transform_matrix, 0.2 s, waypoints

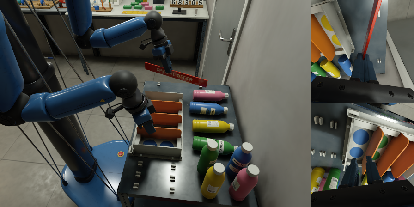R 365 -140 985, 26 13 -96, -44 90 0, 22. L 409 194 1002, 32 -12 -94, 37 93 0, 3. Base. Camera 442 -555 1517, -9 71 -70, 99 12 -2
right matrix: -0.860 -0.438 0.263 0.365 -0.418 0.899 0.129 -0.140 -0.293 0.001 -0.956 0.985; gripper: 0.022
left matrix: -0.872 0.374 0.315 0.409 0.354 0.927 -0.122 0.194 -0.338 0.005 -0.941 1.002; gripper: 0.003
base: 0.000 0.000 0.000

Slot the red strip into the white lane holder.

right matrix: -0.785 -0.574 0.232 0.350 -0.551 0.819 0.161 -0.170 -0.282 -0.001 -0.959 0.999
left matrix: -0.806 0.521 0.282 0.391 0.492 0.854 -0.171 0.167 -0.330 0.001 -0.944 1.003; gripper: 0.000
